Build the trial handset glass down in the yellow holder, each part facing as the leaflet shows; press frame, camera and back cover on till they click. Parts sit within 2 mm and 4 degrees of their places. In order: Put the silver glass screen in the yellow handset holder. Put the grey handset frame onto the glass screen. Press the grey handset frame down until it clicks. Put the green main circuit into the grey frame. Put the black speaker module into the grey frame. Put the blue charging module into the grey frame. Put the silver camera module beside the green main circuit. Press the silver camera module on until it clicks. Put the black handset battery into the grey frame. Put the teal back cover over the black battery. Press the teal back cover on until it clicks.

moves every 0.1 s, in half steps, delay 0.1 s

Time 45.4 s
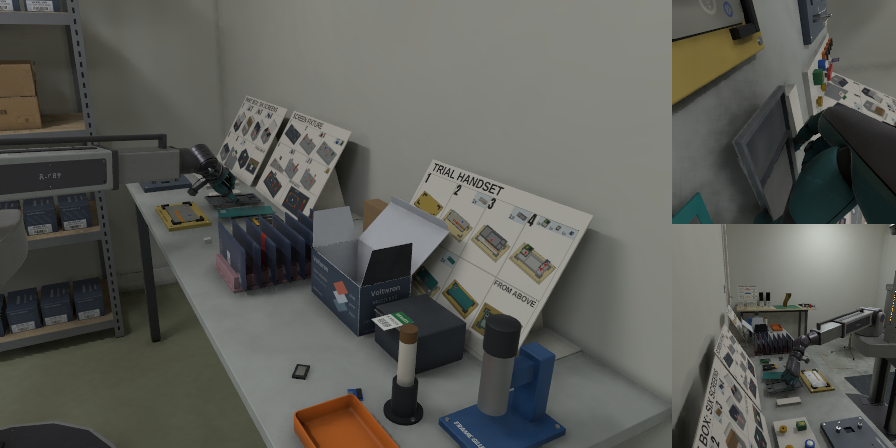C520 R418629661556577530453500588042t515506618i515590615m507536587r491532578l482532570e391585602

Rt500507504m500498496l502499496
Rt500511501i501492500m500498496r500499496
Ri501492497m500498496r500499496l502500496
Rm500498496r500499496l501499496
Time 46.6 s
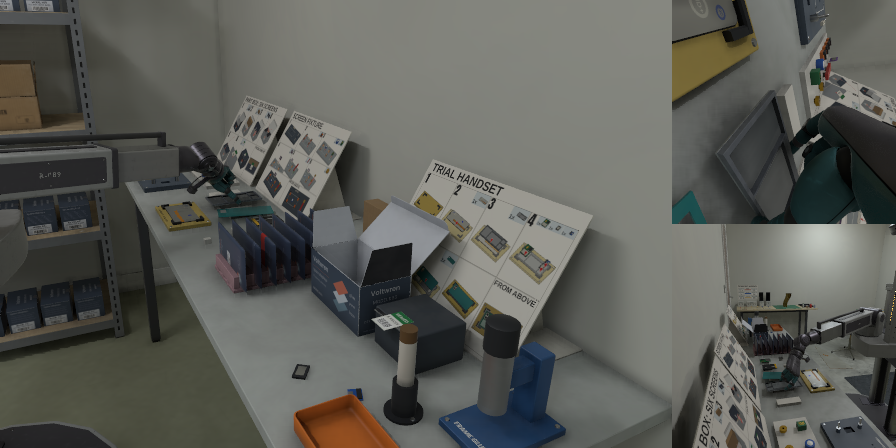C520 R418627660557577529454500589040t515504622i515588618m507532573r492528567l483530558e390584602

R473470477500532500500
R463476470499544498500m500501498r500501498l501500500
R458482468497554499500
R455486467498558501500
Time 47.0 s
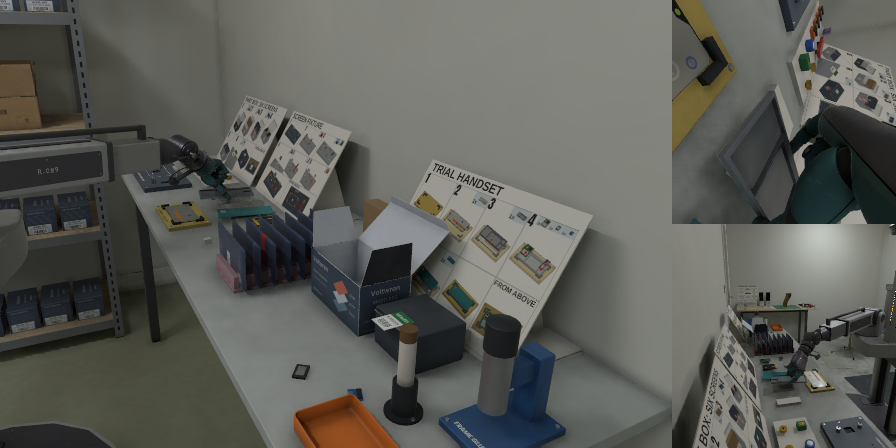C520 R412621655562577513479501598041t515504622i515588618m507532570r492529564l483531556e379579600

R457490466498558501500
R459494465497558499500
R460496463497560499500
R461496465499560498500
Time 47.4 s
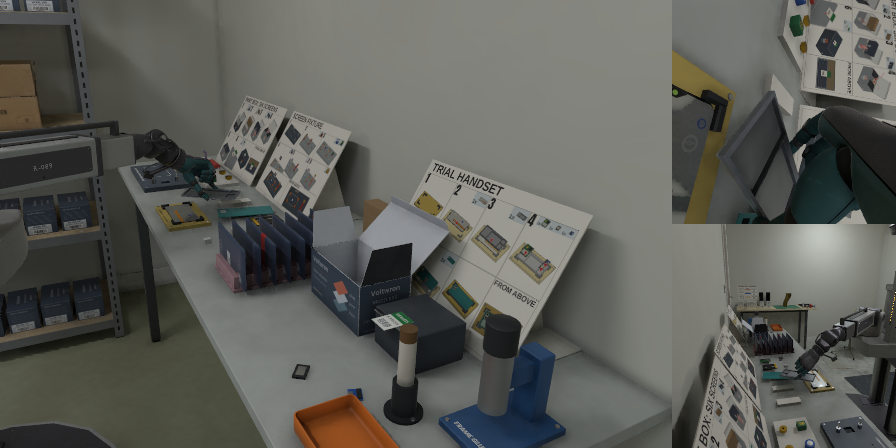C520 R402620647562577485522501598041t515504622i515588618m507533570r492529564l483531556e360577602

R461498465497560499500
R461502465498560501500
R461504465496560502500
R463508464496560502500
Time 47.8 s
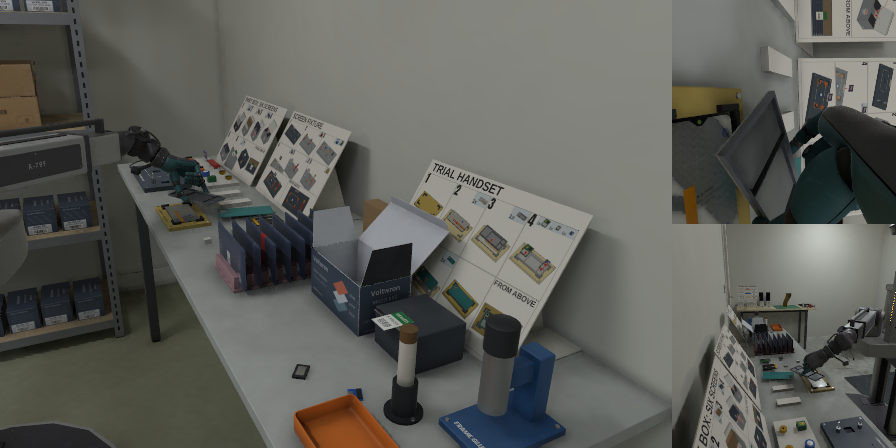C520 R395619639552578463557501582041t515504622i515588618m507533570r492529564l483531556e348577609

R466510467496558502500
R476514475497550503500
R487518484497542503500
R494516492498526501500
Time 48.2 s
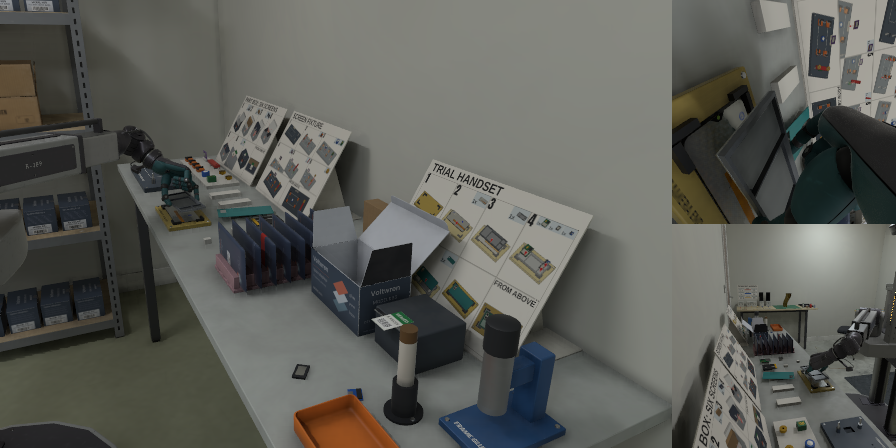C520 R386622632530578445587502550041t515504622i515588618m507533570r492529564l483531556e343578617

R499510498498514501500
hold
R502500499
hold
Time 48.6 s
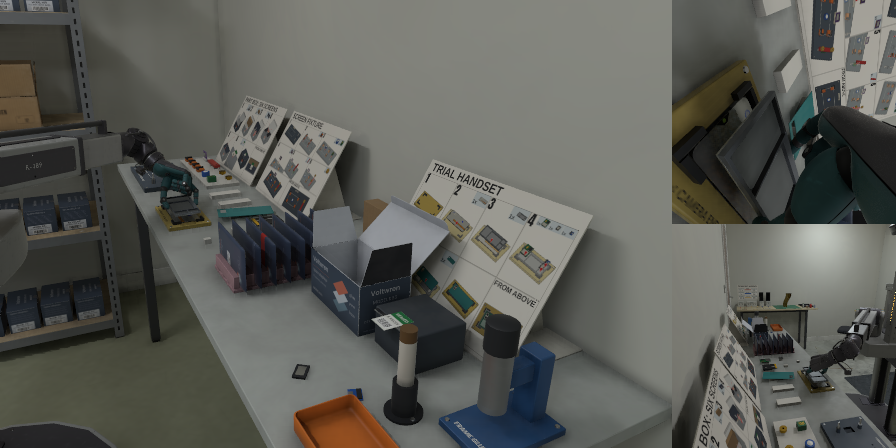C520 R386624631524577441591503541041t515504622i515588618m507533570r492529564l483531556e343580621

hold
R502502499
R502506499498500501500
R500510500496500502500
R500512500
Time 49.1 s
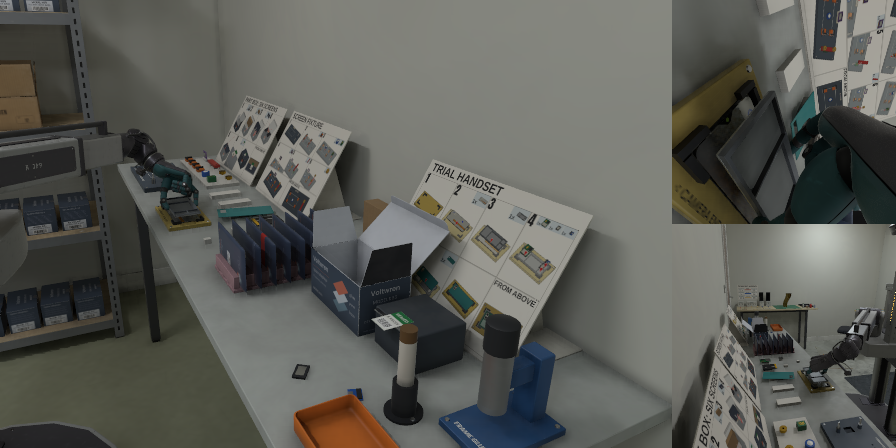C520 R386625631524577441591504541041t515504622i515588618m507533570r492529564l483531556e344580622

R502514499498500501500
R501514497498500501500
R501512497
R502508499
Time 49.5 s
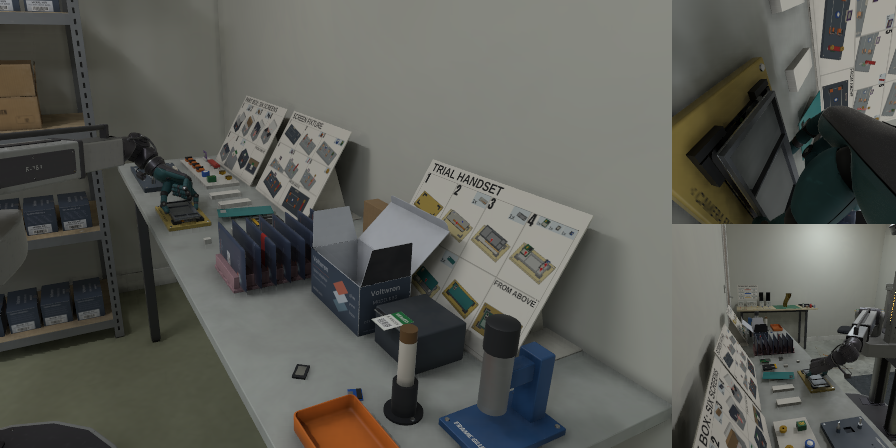C520 R385628631524576439591505541041t515504622i515588618m507533570r492529564l483531556e344583623

R502504499
R502502499t501507500i501493500
Rt500502500i500498500
Rt500500501i500500501r500500501
Rt500499500i500501501r500500501
Ri500501503r500500499
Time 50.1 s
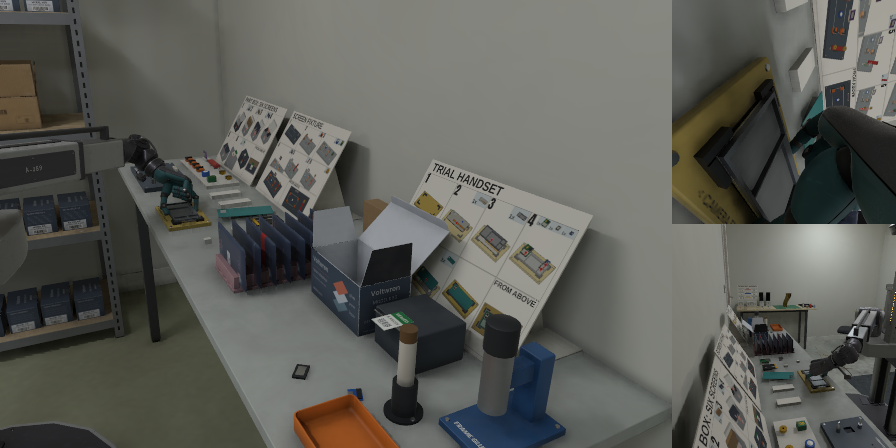C520 R385629631524576439591505541042t514503622i515588618m507533570r492529565l483531556e344584623

Rt501499500i501501503r500500499
Rt500497500
Rt500496500i502506500m500500505r500500503l500500502
Rt500497500i502507499m500501511r499501507l499500508
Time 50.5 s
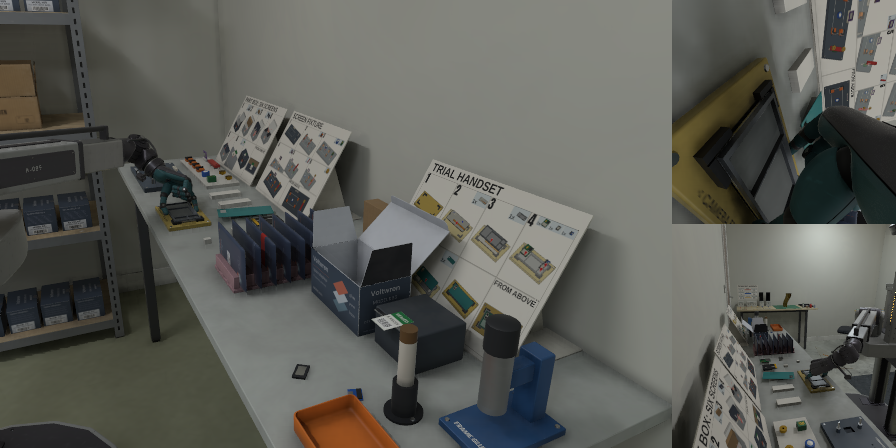C520 R385628631524576439591504542045t514501622i514589621m507533570r492529565l483531556e343584623

Rt500499500i502507499m500502511r499501505l499500506
Rm500503510r499500503l499501509
Ri503500500m500503507r500501503l500501506
Rt501500500i503498501r500501503l500502504
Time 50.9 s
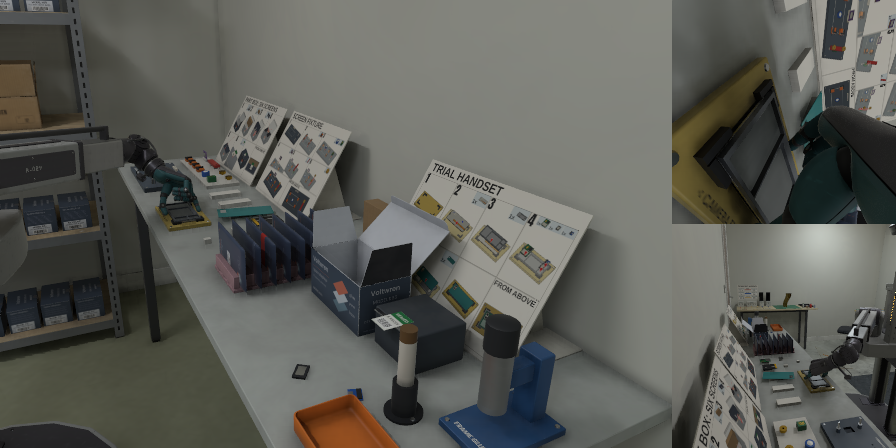C520 R385629631524576439591504541051t514499622i515596620m507535583r491530572l482531565e343584623

Ri503496501r500501503l501501502
Ri503494502r500501503l500501502
Ri503493502m500500501
Ri503491502r500500502l500501502
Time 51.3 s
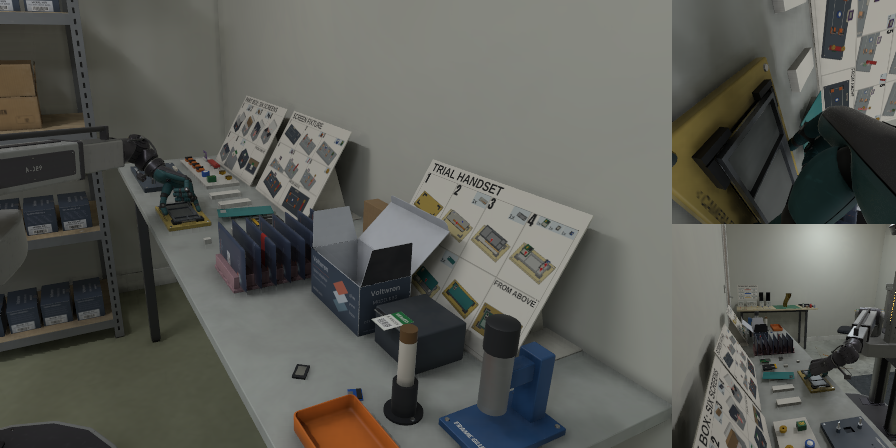C520 R385628631524576439591504541052t515499622i515595621m507536586r492531576l482532568e343584623

Rl501500502
Ri503491501
R501502497l500500501
Ri502492501l500500501
R501500497i502492501
R501498497i502492501
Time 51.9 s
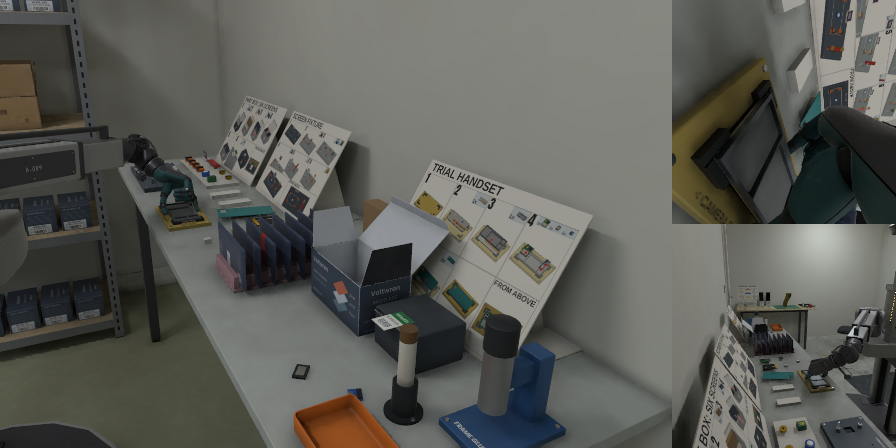C520 R385628631524576440591504541049t515499622i516590622m507536587r492531578l482532570e343584623

R501498497i502493501
Ri501493501
hold
hold
R501494497
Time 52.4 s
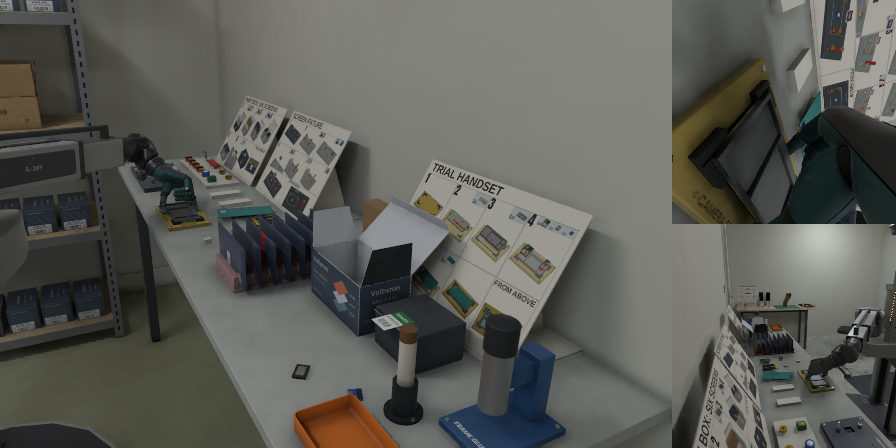C520 R385628631524576439591505541048t515499622i517587622m507536587r492531578l482532570e344583623

R498486496
R488476492499498503500i500494500
R476472484497496508500
R464480478496494515500i499492501
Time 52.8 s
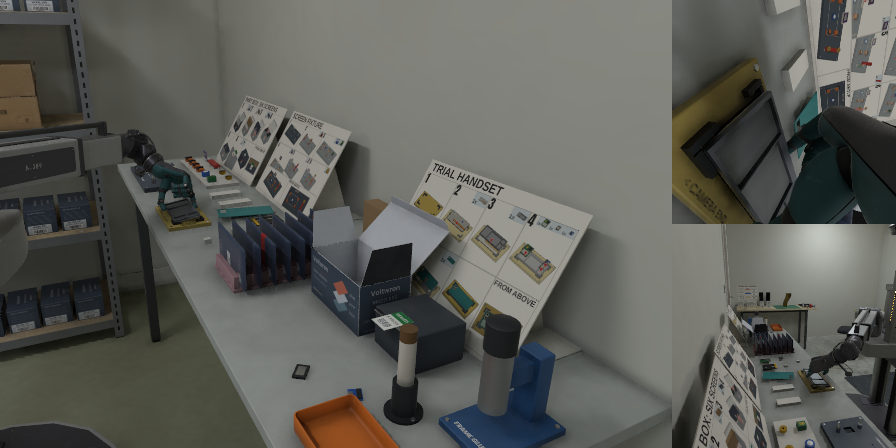C520 R384624631524576439590506542050t515499622i516592622m507536587r492531578l482532570e343581622

R459494476493492518500
R467508479492494517500i501481503
R478514485495498513500
R484516489i506469508
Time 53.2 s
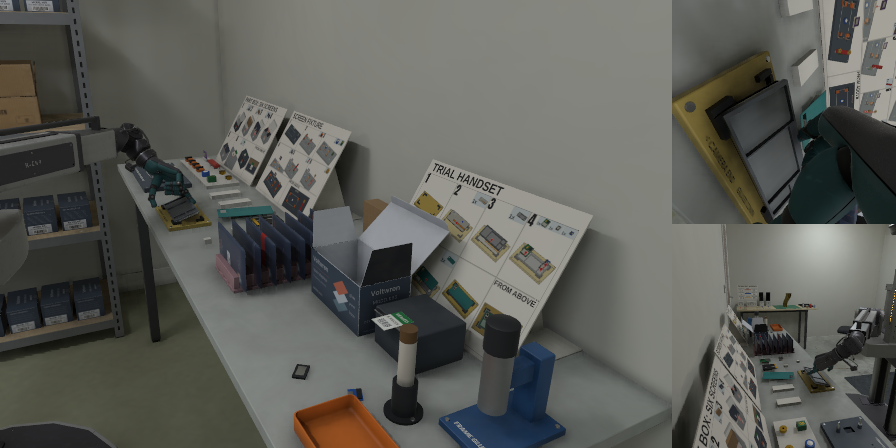C520 R379623628519576438587515546061t515499622i511613614m507536587r492531578l482532570e340576619

R487516490i507467510
R488516492
R488516492i508465511
R498512496499498503500i501499501
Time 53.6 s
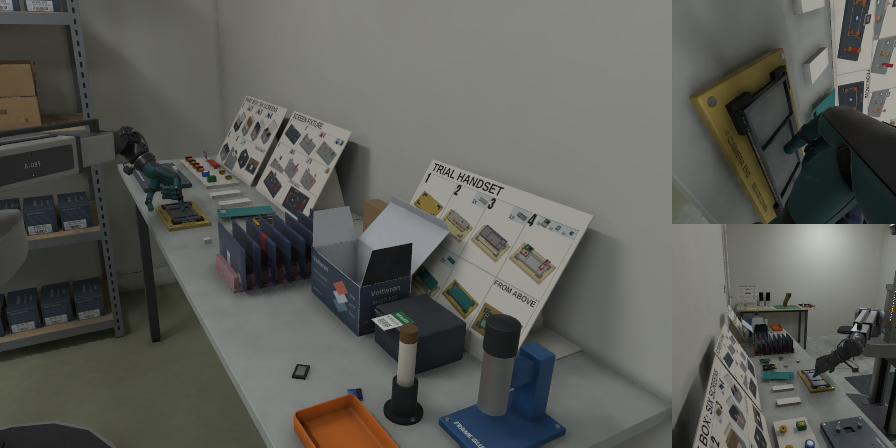C520 R376625627518576437587517546048t515499622i516588622m507536587r492531578l482532570e340578618

R502516499i502502500
R503518497i502504500
R505516496i504505499
R505516496i505507499
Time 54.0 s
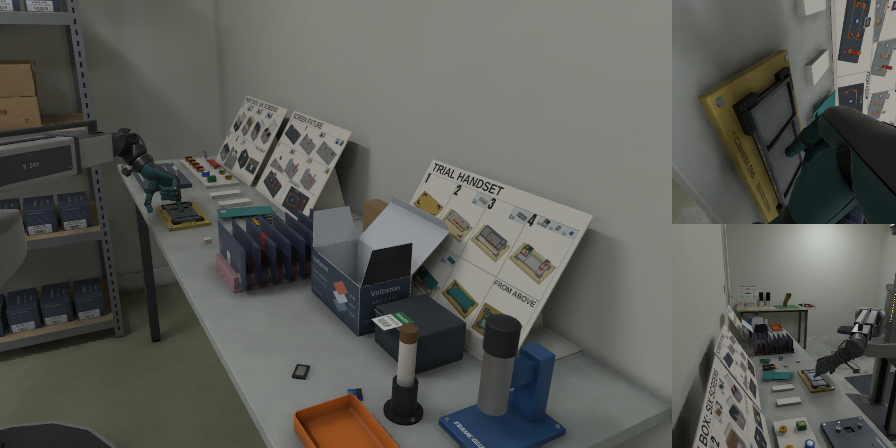C520 R376626627519576438587516547048t515499622i513588622m507536587r492531578l482532570e339580618

Ri506507499
Ri507509499
Ri508510498
Ri508511498
